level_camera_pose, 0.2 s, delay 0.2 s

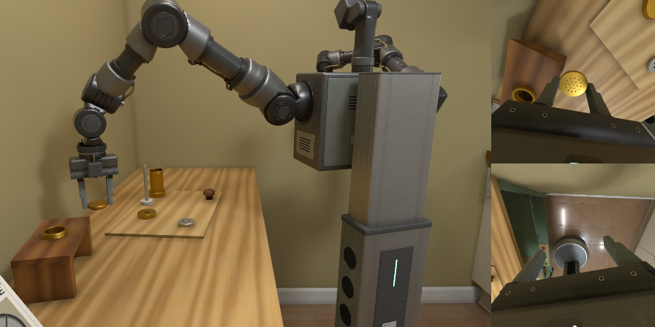R 362 202 1675, 0 100 0, 96 0 28, 110. L -385 315 878, 0 100 0, 89 -1 45, 51. Base. Camera 1283, 0 23 97, 100 0 0
R591550669500600500596500528110 L404579470500600500589499545051 B500500500

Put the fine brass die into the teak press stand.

L393576447500600500577500564041
